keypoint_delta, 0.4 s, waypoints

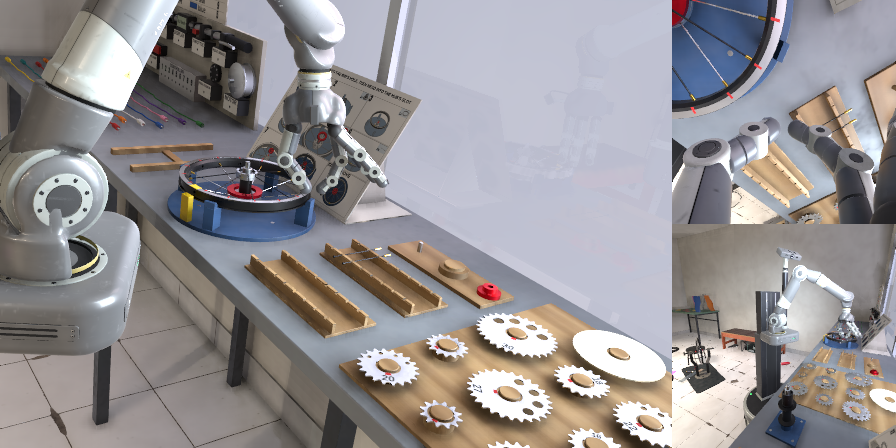R 25 427 1236, 14 99 -7, 99 -14 3, 7, tips 0 -16 176, 30 116 165, 0 14 178, -30 124 157. Base. Camera 552, 6 38 92, 99 -15 0

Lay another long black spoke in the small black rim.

R593537461492502513487501472t500500500i500508494m500500500r500500500 B500500500
